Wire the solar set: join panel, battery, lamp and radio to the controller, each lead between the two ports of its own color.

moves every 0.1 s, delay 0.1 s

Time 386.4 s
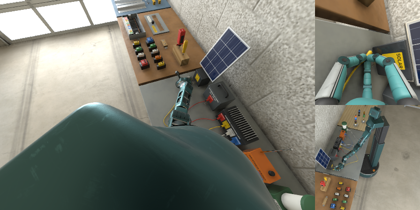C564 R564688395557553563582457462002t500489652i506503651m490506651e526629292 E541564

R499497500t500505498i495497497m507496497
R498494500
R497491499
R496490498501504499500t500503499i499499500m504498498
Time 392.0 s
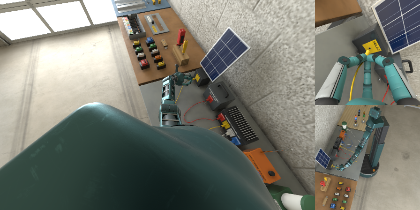C564 R564676390589538524541454421001t500490652i505503651m491505652e514624300 E541564

R505500502
R503500501
hold
R501500500
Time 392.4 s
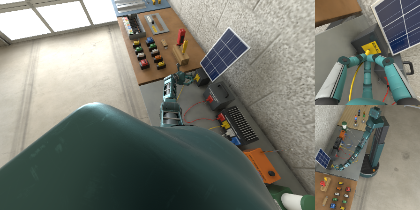C564 R566676391589538524541454421001t500490652i505503651m491505652e515623301 E541564

R501500500
R501500500
R501501500
hold
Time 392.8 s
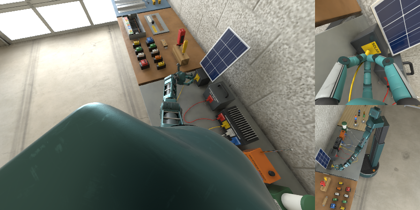C564 R566677391589538524541454421001t500490652i505503651m491505652e516623301 E541564

R501500499
R501500499
hold
hold
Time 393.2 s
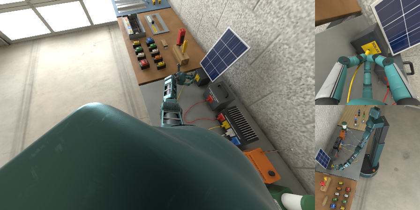C564 R566677390589538524541454421001t500490652i505503651m491505652e516623301 E541564

R501500501
hold
R501499501
Ri497498498m505497497
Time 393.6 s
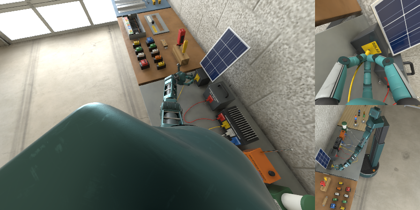C564 R566677391589538524541454421001t500490652i505503651m491505652e516623301 E541564

Ri498499499m504498498
Rt500504498i496498498m506497497
Ri497498498m505497497
Rm506497497
R502500500
hold
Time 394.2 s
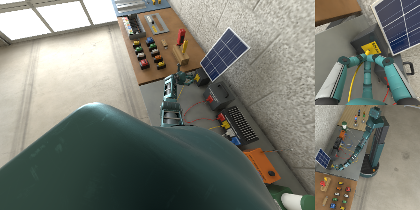C564 R566677391589538524541454421001t500490652i505503650m491505652e516623301 E541564

R503500501
hold
R503500501
R503500501
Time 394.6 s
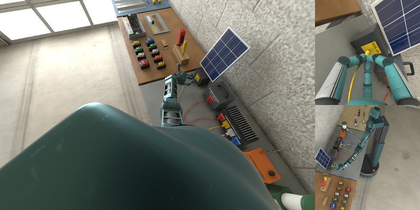C564 R567677391589538524541454421001t500490652i505503650m491505652e516623302 E541564

hold
R503499501500500500500
hold
hold
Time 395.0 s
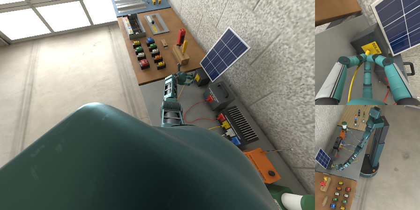C564 R567677391589539524541454422001t500490652i505503650m491505652e516623302 E541564

R504499501
R505499502
R505499502
R505499502
R505500501t500505498i495497498m507496496
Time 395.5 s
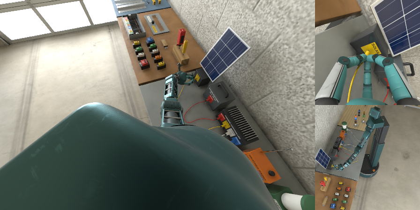C564 R568676391589539524541454422001t500490651i505503650m490506652e517622302 E541564

Rt500506498i494497497m509495495
Rt500507497i493496496m510494494
R504500500
Rt500508496i492495495m512493493
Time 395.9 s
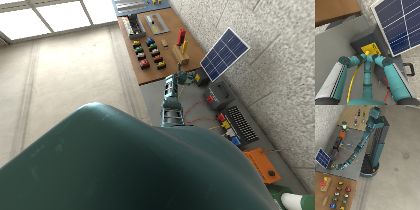C564 R568676391589539524541454422000t500490651i504502650m490506652e517622303 E541564

hold
hold
R506501501
R508501501
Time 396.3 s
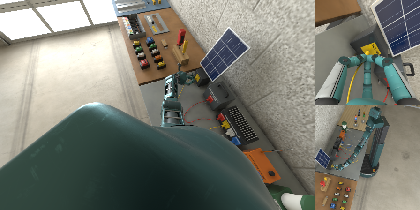C564 R568676391589539524541454422000t500491651i504502650m490506652e517622303 E541564

R510501501t500508496
R512500502
R513500503
R514500503
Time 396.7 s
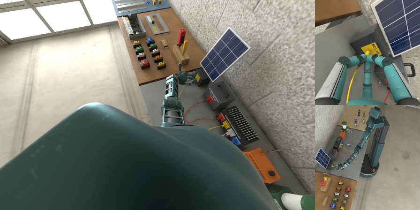C564 R569677392589539524541454422000t500491651i504502650m490505652e519621304 E541564

R513500502
R514500503t500505498i496498497m508495495
R514500503t500504499i497498499m507496497
R514500502
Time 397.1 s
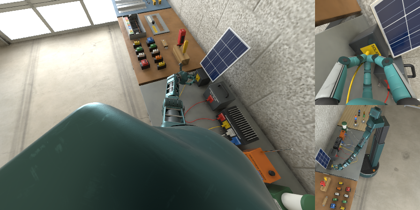C564 R571677393589539524541454422000t500491651i504503650m490506652e520620306 E541564

hold
hold
R510500501
R505500500
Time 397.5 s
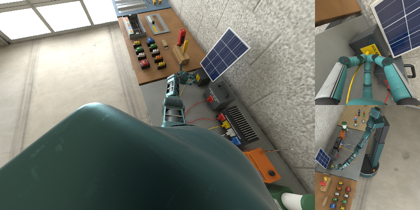C564 R571677392589539524542454422001t500491651i505503651m490506652e519620305 E541564

R502500499
R500500499
R500501498i496498497
R500501498t500506498i495497497m508495496
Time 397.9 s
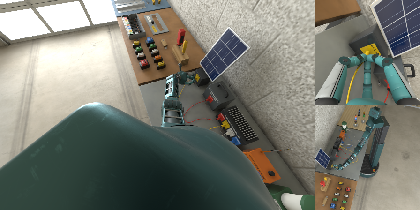C564 R568677391589539524541454422001t500490652i505503651m491505652e517622303 E541564

R499501499t500507497i494496496m509495495
hold
Rt500504498i497498499m506497497
Rt500503499i499499500m504498498
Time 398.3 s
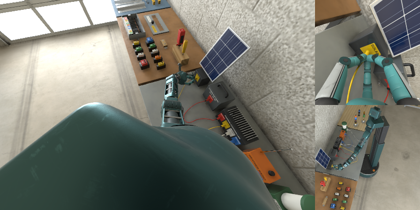C564 R568677391589538524541454421000t500490652i504503651m491505652e517622303 E541564

Ri499499499
Rt500503499i499499499
R501500499m503498499
Rt500499499i502501500m500500499
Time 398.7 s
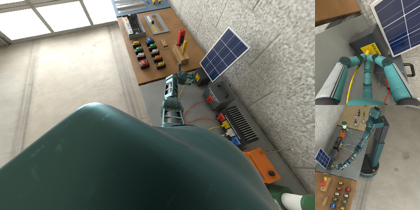C564 R568677391589538524541454421001t500490653i505503651m491505652e517622303 E541564

R502500500t500493500i508505501m495503500
Rt500490500i512507501m491505500
Rt500490500
Rt500495500
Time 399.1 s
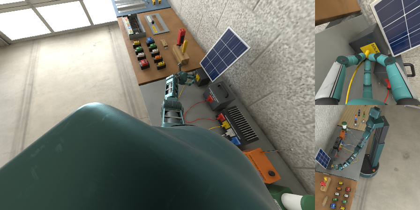C564 R569677391589539524541454422017t500482652i514508652m485508652e517622303 E541564

hold
hold
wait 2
R499499500
hold
